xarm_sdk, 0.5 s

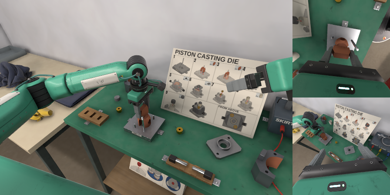R 474 -297 390, 65 39 -66, 52 -85 1, 110. L 620 51 99, 1 0 -100, -98 22 -1, 57. Base. Camera 89 -202 622, 73 32 -61, 34 -94 -9
right.set_servo_cartesian([473.7, -297.2, 390.2, 179.4, -49.1, 32.0])
right.set_gripper_position(850)
left.set_servo_cartesian([620.4, 51.0, 99.3, -179.5, 0.1, -102.5])
left.set_gripper_position(443)
base.move(0.0, 0.0, 0.0)

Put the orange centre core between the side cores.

right.set_servo_cartesian([473.4, -297.2, 390.3, 179.3, -49.1, 32.1])
left.set_servo_cartesian([620.3, 51.3, 87.8, -179.5, 0.1, -102.5])
left.set_gripper_position(366)
base.move(0.1, 0.0, 0.0)
